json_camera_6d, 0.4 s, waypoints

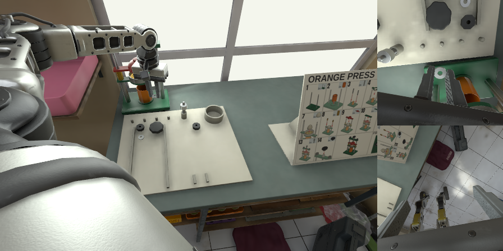R 466 -7 188, 0 67 74, 75 49 -44, 110. L -130 -122 673, 0 67 75, -98 -15 14, 20. Base. Head 41 48. Camera 541, 0 -67 -74
{"right": {"position": [0.466, -0.007, 0.188], "rotation": [0.661, -0.559, 0.501, 0.751, 0.493, -0.440], "gripper": 0.110}, "left": {"position": [-0.130, -0.122, 0.673], "rotation": [-0.207, 0.731, -0.651, -0.978, -0.153, 0.140], "gripper": 0.020}, "base": [0.000, 0.000, 0.000], "head": [0.722, 0.837]}

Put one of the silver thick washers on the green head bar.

{"right": {"position": [0.466, -0.007, 0.188], "rotation": [0.661, -0.559, 0.501, 0.751, 0.493, -0.440], "gripper": 0.110}, "left": {"position": [-0.127, -0.245, 0.592], "rotation": [-0.046, 0.744, -0.666, -0.999, -0.036, 0.029], "gripper": 0.000}, "base": [0.000, 0.000, -0.001], "head": [0.721, 0.837]}
